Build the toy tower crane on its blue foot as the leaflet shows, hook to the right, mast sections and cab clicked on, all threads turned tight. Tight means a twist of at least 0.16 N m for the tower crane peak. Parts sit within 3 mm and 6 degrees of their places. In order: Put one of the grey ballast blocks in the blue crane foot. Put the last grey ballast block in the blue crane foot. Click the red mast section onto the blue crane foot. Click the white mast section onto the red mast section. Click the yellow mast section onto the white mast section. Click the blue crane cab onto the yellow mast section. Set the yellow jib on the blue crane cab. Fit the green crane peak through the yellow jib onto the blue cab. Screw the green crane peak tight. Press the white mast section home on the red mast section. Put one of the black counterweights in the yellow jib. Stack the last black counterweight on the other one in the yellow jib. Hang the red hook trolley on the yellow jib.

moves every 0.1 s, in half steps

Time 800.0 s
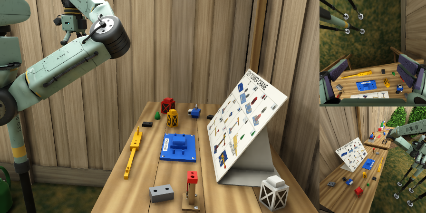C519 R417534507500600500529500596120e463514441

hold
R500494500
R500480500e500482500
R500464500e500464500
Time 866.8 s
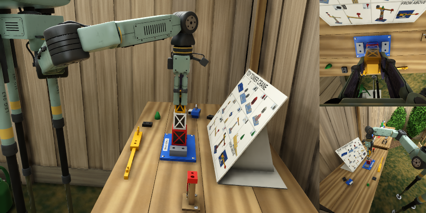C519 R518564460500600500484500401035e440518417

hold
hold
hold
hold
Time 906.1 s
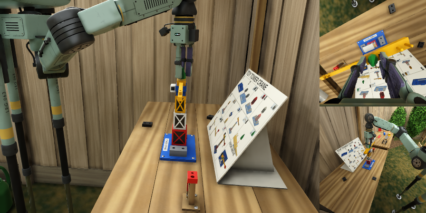C519 R518541460500600500542500591037e441509421

R500500500500394500500
R500502500500422500500
R500502500500460500500
hold
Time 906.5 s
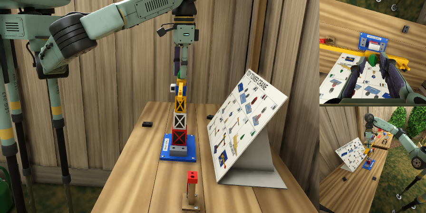C519 R518541460500600500487500599037e443513421

hold
hold
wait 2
R501500502500500500484
hold
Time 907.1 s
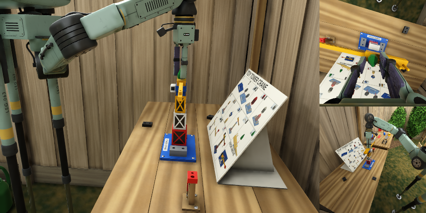C519 R518541460500600500487500599035e443513421

R500500500
hold
hold
hold
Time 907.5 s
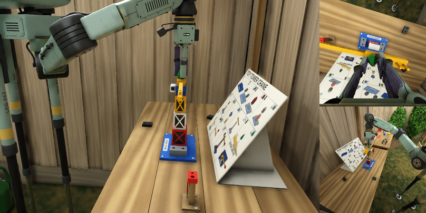C519 R518541460500600500487500599026e443513421

R500500500500506500494
R500502500500536500500
R500506500498572501500
R500506500498600501500
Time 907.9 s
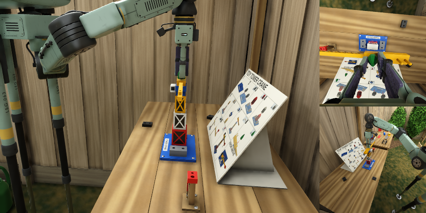C519 R518541460500600500512500599026e442511421

R500506500500614500500
R500506500500620500500e483466504
R500506500500624500500
R500506500500624500500
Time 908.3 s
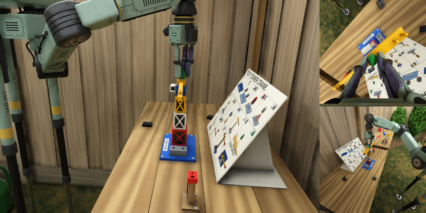C519 R518541460500600500582500558026e439504422

R500506500500624500500
R500506500500622500500e495490504
R500506500500624500500e500500500
R500506500501626502500e504506499
